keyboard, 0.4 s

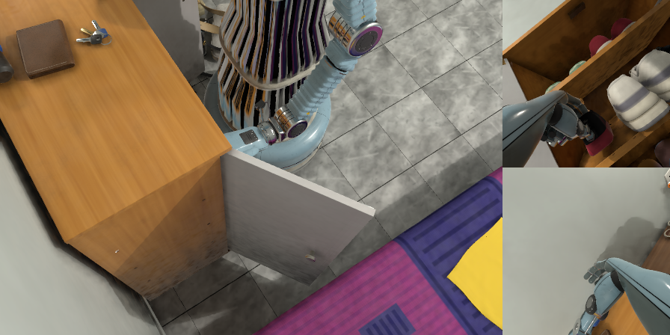R -430 623 719, 7 14 -99, -96 26 -3, 108, tips 16 23 126, 25 155 127, 7 155 127, -11 156 122, -28 156 103. L -85 1202 482, -54 78 -31, 68 62 38, 6, tips 16 -77 126, 25 -101 127, 6 -99 127, -10 -64 58, -22 -62 51. Camera 1272, 2 93 37, 100 -2 0

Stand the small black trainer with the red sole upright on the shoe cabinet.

L> d72 r19 w15 e11 x6
